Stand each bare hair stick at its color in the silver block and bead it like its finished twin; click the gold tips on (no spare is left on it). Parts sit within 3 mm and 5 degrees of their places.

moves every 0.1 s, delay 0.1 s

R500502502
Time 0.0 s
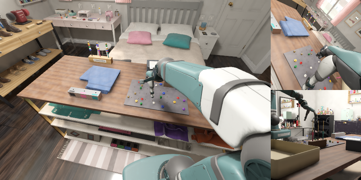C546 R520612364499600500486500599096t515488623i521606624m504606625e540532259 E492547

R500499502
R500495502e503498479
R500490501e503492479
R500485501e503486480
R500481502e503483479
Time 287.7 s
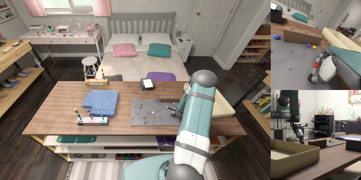C546 R581712391480597517565500576012t517527606i518564608m506543574e567579342 E492547

Rt500504500i500495500
Ri501495500
Rt500504500i501495500
Rt500499500i500499499
Rt500502499i500497498m500500499
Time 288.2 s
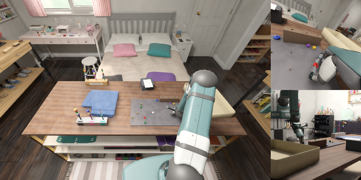C546 R581712391480597517565500576006t518531606i518559608m506543574e567579342 E492547

Rt501505497i501494496m500500497
Rt500506498
Rt500506498i501493497m500500497
Rt500503499i501494498m500500497
Rt500504499m500500497
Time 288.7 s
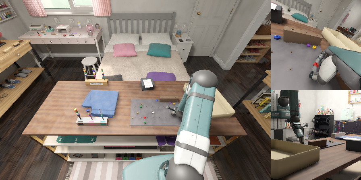C546 R581712391480597517565500576004t518532606i518559607m506543570e567579342 E492547

Rt500505498i501493497m500500497
R494501504m500500497
R494489504t500505497m500500497
R491475503t500504498m500500497
R477468501500497500500t500502499i501495498m500500497
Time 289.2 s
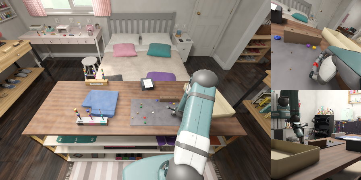C546 R581709391480597517565500576003t518533606i518559608m506544566e565574339 E492547

R461470499499494500500t500501499i501496498m500501498
R450478498499491499500i501495498m500501500
R445485496500490499500t500502498m500501500
R442487495500489500500t499503498i501494497
R441487495499489500500t499504498i501493497
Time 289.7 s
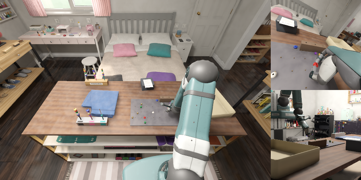C546 R563696388479597514555499584004t518533606i518559608m506544564e555564336 E492547

R441488495499488500500i501492496m500500499
R441488495500488500500t500505497
R442487495500488501500
R442487494500487501500
R442487494500487500500
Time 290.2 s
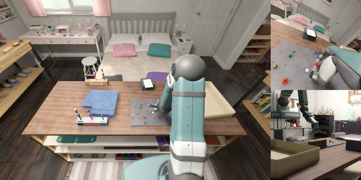C546 R532687384476597509532500595004t518533606i518559608m506545563e537554329 E492547

R443488494500487500500
R444488494499487501500
R445487493499487501500
R445487493500487501500
R446487494500487501500
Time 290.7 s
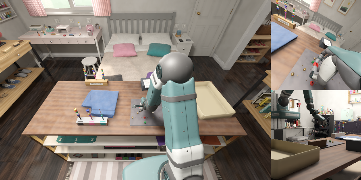C546 R503679379474597502509500600004t518533606i518559608m506545563e524549322 E492547

R447487495500487501500
R448487494499487500500
R448487494499487501500
R448487494500488501500
R449487494500489501500
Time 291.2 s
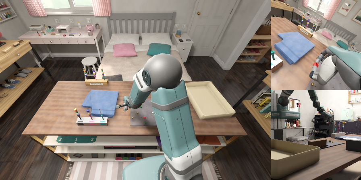C546 R475672374475597496485500599004t518533606i518559608m506545563e514547314 E492547

R450487495499489501500
R452488496499490501500
R456489497500490501500
R466491498500492501500
R478494500499495501500
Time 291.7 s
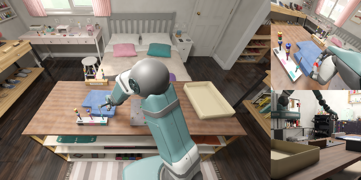C546 R450665370476597492468500595004t518533606i518559608m506545563e507547311 E492547

R488496503499497501500t500503498i501493496
R495498504t500501499i501495497
R501500505500499501500t500500499i501496498m500500501
R504501506500499501500
Rt499501499m500500502
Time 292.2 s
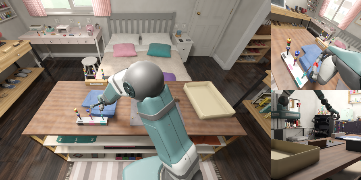C546 R441663368476597490464500593004t518533606i518559608m506545563e505548309 E492547

hold
hold
hold
R505502506
R503504506
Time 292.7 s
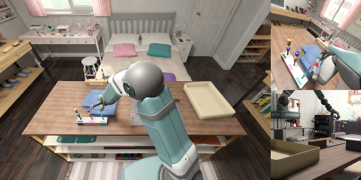C546 R441662368476597491463500593005t518532606i518559608m506545565e504548309 E492547

R501504505499499500500
R501504505499498500500
R502505505
R502505505
R503506506
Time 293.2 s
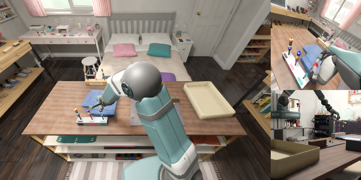C546 R439664367476597490462500593005t518532606i518559608m506545565e503549310 E492547

R504506506500499501500
R505506507
R505506507
R505507507
R505507507
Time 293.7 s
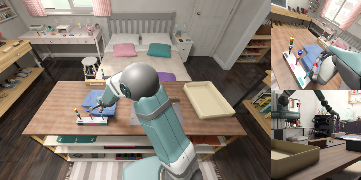C546 R439667367476597490462500592005t518532606i518559608m506545565e502551311 E492547

R505505507
R505503506
hold
hold
hold
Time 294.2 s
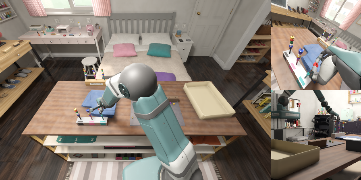C546 R438668367476597490462500592005t518532606i518559608m506545565e501551312 E492547

R506512507
R506523507
R505529507
R505529507
R506527506
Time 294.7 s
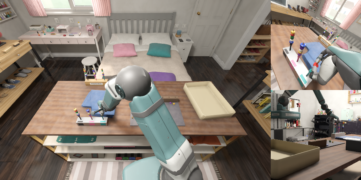C546 R439677367476597490462500592005t518532606i518559608m506545565e498555315 E492547

R506524506
R505515507
R505506507
hold
hold
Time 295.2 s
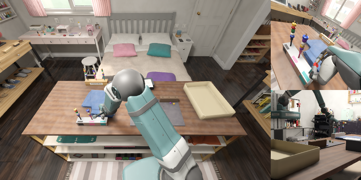C546 R439685367476597490462500592005t518532606i518559608m506545565e494561319 E492547

R505500507i500498499
R505496507t501500500i500499500
R506484506t500498500i500502500
R506472506t500495501i500504500
R505459506t499490500i499510499m500499502
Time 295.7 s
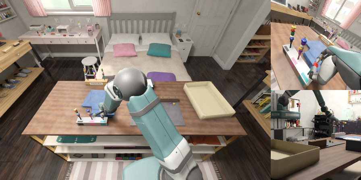C546 R439680367476597490462500592007t518531606i518561609m506545565e496559317 E492547

R507453508i499510499m500499505
R520462514500501498500t499496500i499506500m500499507
R534477520500502497500m500500506
R544497525501503496500t500502500i500499500m500500504
R549512528501503495500m500500503
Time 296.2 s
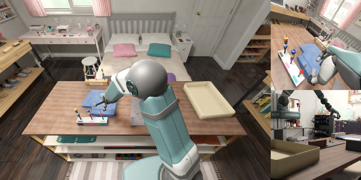C546 R449662372479598492465500594018t517523607i517570608m506544572e508547310 E492547

R551518529501503495500
R553519529502503495500
R553518528502503495500
R552517528501504495500
R552518527501504495500
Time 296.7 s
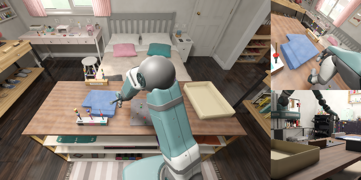C546 R475671385489599496471500596017t517524607i517569608m506543574e514550319 E492547

R552518527502503495500
R552518526502503495500
R551518526501503495500
R551518526501503494500
R551518526501503494500
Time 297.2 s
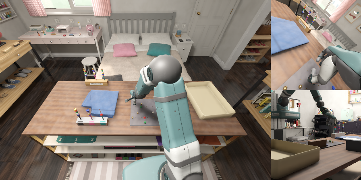C546 R498679396497600499477500597017t517524607i517569608m506543574e521554327 E492547

R550518525501503495500
R549518525502503495500
R549518525502502494500
R548518524501502494500
R548518524501502494500
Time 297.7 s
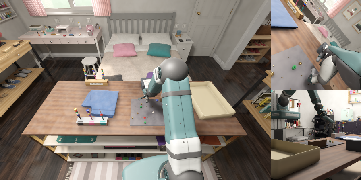C546 R527689410509600501482500598017t517524607i517569608m506543574e534564338 E492547

R546519524501502495500
R543522522501502495500
R537525519501502495500
R522526513501501497500
R509524507
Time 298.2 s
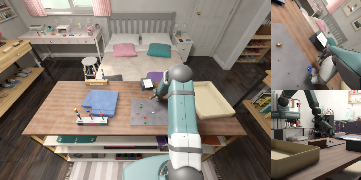C546 R547700419516599502485500599017t517524607i517569608m506543574e543577346 E492547

R501518503
R499511502
R498506502
hold
hold
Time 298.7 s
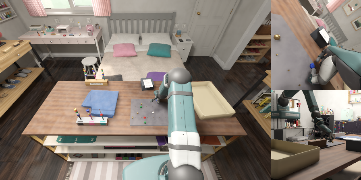C546 R549705420517599503485500599017t517524607i517569608m506543574e544580348 E492547

R497502502
hold
hold
R498502501
R500502501
R500502501
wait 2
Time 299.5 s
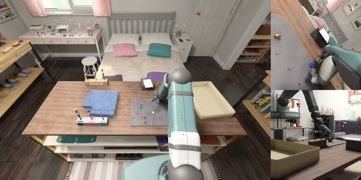C546 R549705419517599503485500599017t517524607i517569608m506543574e544580348 E492547

R500508508500500499500
R502515513
R501517512
R498515506500501500500
R497511502
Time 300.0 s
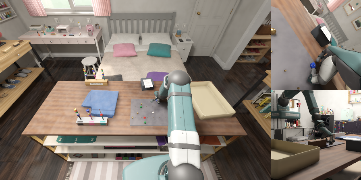C546 R551711422517598502486500599017t517524607i517569608m506543574e545586350 E492547

R497507502
R498505503
hold
hold
Rt500504500i500496501
hold
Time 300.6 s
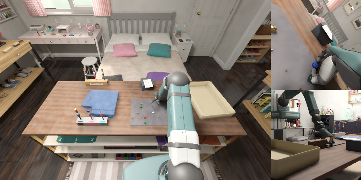C546 R551712423517598503486500599017t517524607i517569607m506543574e545588351 E492547

Rt500504500i500495500
Rt500503500i500495500
Ri501495500
Rt501502500i501495500
Rt500497500i501495500
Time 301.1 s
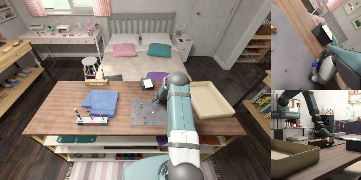C546 R551712423517598503486500599009t517529607i518564608m506543574e545587351 E492547

Ri501495500
Rt500501499i500499499
Rt500506498i500497498m500500498
Rt501509497i501495497m500500497
Ri501494497
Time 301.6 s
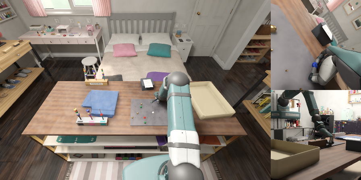C546 R551712423517598503486500599007t517530606i518560607m506543573e545588351 E492547

Ri501493497m500500497
Rt500506498m500500497
Rm500500497
Rm500500497
hold
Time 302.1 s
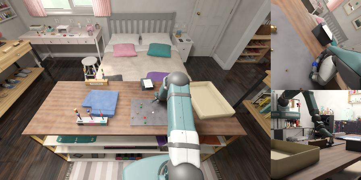C546 R551712423517598503486500599005t518532606i518560608m506543569e545588351 E492547

R497501502m500500497
R494490502500499500500
R490476502m500500497
R489462501500499500500
R487456498499498500500
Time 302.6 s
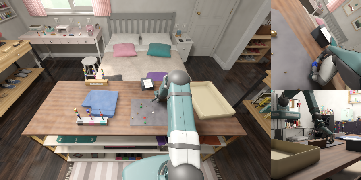C546 R549706422517598503485499599005t518532606i518560608m506543565e544583349 E492547

R474464491499495500500m500501498
R460477483500493500500
R453485480500492500500
R451487480499491500500
R451488479499490500500
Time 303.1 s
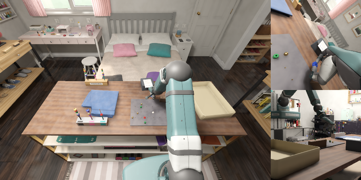C546 R532688414517598505474499596005t518532606i518560608m506544563e534565339 E492547

R451489478499490500500
R451489478499490500500
R451489479500490501500
R452488479500490501500
R452488478499489500500
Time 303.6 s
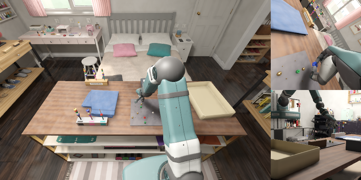C546 R506681402516598508456499590005t518532606i518560608m506544562e523557330 E492547

R453488478499489500500
R453488479499489501500
R453488479499489501500
R454489479500489501500
R455489479500489501500
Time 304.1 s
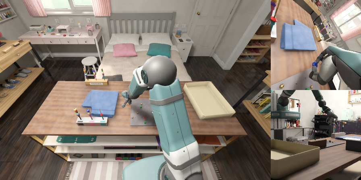C546 R483674390514598510440500580005t518532606i518560608m506544562e515552322 E492547

R454488480499489501500
R455488480499489500500
R456488481499489501500
R458488481499489501500
R461489483499490501500
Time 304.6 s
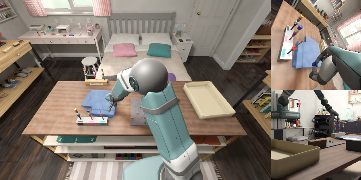C546 R455666377512598513424500565005t518532606i518560608m506544562e506549312 E492547

R471492488500492501500
R481495494499494501500
R490497499
R496500502499498501500
R501501504t499504498i502491496m500501500
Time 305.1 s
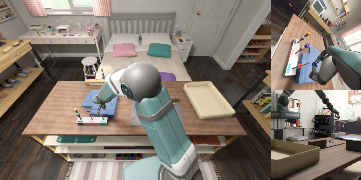C546 R441662369510598514418500557005t518532606i518560608m506544562e503549309 E492547

hold
hold
R505501507
hold
R504503506
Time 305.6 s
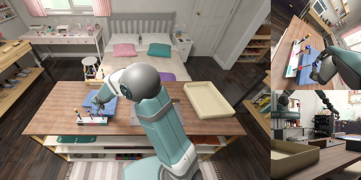C546 R441662369510598514418500557006t517532606i519560608m506545562e502549309 E492547

R503505505
R503506505499498500500
R504506505
R505506506
R505506507
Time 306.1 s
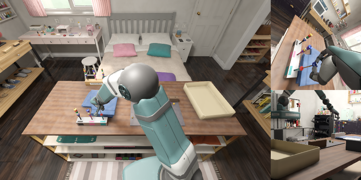C546 R440664368510598514417501556006t517532606i519560608m506545562e501550309 E492547

R505506507
R505506507
R505506507
R505506507
R505505507
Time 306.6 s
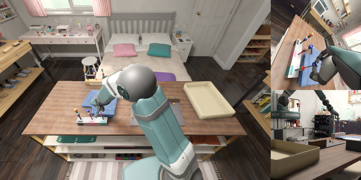C546 R440667368510598514417500556006t517532606i519560608m506545562e500551310 E492547

hold
hold
hold
R506503508498502502500t500503498i501493496
R506506508496505503500i501494496
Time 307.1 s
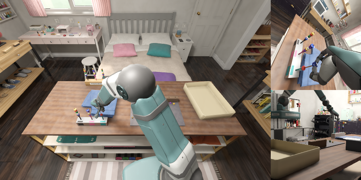C546 R440668368510599514417500556006t517532606i519560608m506545562e500551310 E492547

R506509508495508504500t499502499
R506509508494510505500t499501499i500494497
R506510507494511506500i500495497
R506511507494510506500
R505515507495507504500t500501499
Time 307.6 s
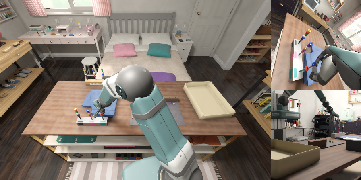C546 R440672368502600503429500571006t517532606i518561608m506545562e499553313 E492547

R505518507497504503500m500500501
R505521507
R505519507i501495498
R505513507m500499501
hold
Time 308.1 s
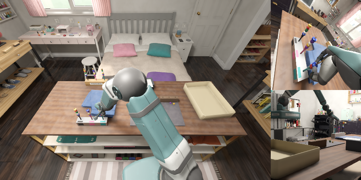C546 R439681368500600500432500574006t517531606i518561608m506545563e496558316 E492547

hold
hold
R505500507499500501500i501497499
R505496507t500500499i500499500
R505485507t500498500i500502500
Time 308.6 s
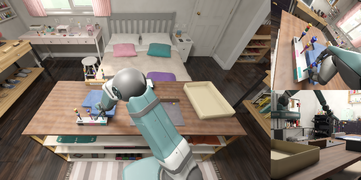C546 R439681368500600500433500574006t517531606i518561608m506544564e495558316 E492547

R506473506t500495502i499504500
R507460507t499489500i499512499m500500502
R511456508499500500500t497482506i497523506m500499506
R527469512499504500500t498480513i497528516m500500506
R544488515498507500500t499473516i498530515m500500506
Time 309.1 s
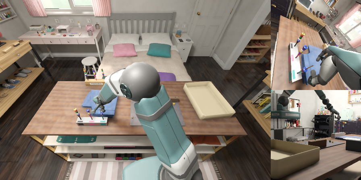C545 R444662369500600500435500576034t515514613i515583616m506544569e505547309 E492547

R552502517498509500500t501474511i500519509m500500505
R555510518499509500500t502482504i501509502
R557513518499510499500t500492500i501504499
R557513518499510499500t499497499m500500501
R557513518499511500500
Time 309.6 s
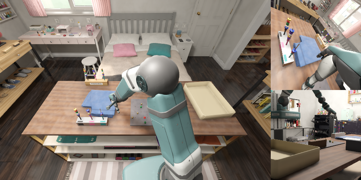C546 R470665374501600498450502587069t516489623i515602625m506544574e514545311 E492547

R557513517499511500500t500499500
R557513516499511499500
R557513516499512499500
R557513515499512499500
R556513515499512499500
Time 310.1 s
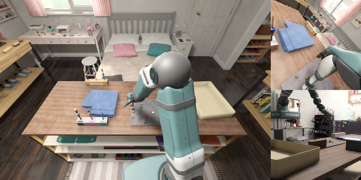C546 R495671380501600497468503595069t515488623i515601625m506544574e521545315 E492547

R556513514499512499500
R556513514499513499500
R555513514499513500500
R554513514499512499500
R553513514499512499500
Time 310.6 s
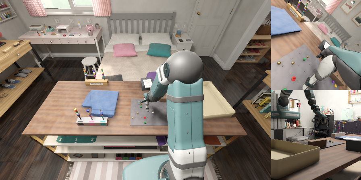C546 R526678387500600494493506600070t515488623i515601625m506544574e534549323 E492547

R553513513499512499500
R552513513499512499500
R552513513500512499500
R551513513500511499500
R551513513499511499500
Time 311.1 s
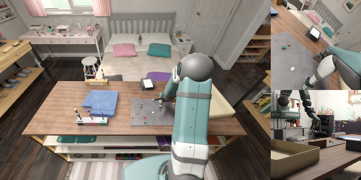C546 R551683392499600493513507599070t515488623i515601625m506544574e544554328 E492547

R550514513499511499500
R549514513499510499500
R544517512499509499500
R537521511499508499500
R521523508500505499500
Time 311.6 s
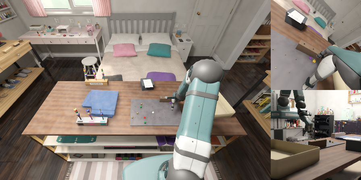C546 R580692398497600491532509594070t515488623i515601625m506544574e560565335 E492547

R506523505
R498517504500501499500
R496510503
R496505503
R495503503
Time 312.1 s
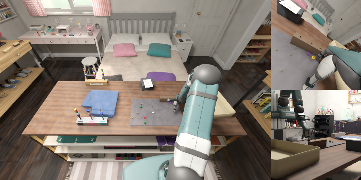C546 R583699398497600492534509594070t515488623i515601625m506544574e563570338 E492547

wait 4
R493501505
hold
hold
hold
R493509507
